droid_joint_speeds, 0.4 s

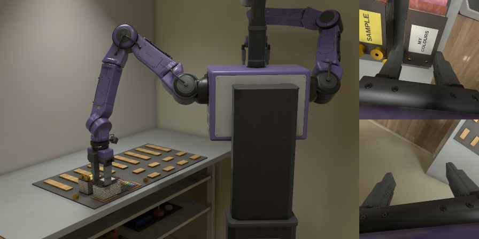R joints 143 19 60 81 102 113 -167, 483 -75 461, 0 0 -100, 0 100 0, 94. L joints 153 41 -80 125 70 -26 4, 66 564 81, 0 0 -100, -63 -78 0, 55. Torso joints 824. Base. Camera -1448 280 678, 97 -1 -24, -1 -100 -1

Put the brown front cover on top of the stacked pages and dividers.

[0.00, 0.00, 0.00, 0.00, 0.00, 0.00, 0.00, 0.00, 0.02, 0.06, 0.01, -0.03, 0.01, 0.05, -0.05, 0.50, 0.000, 0.000, 0.000, 0.000]
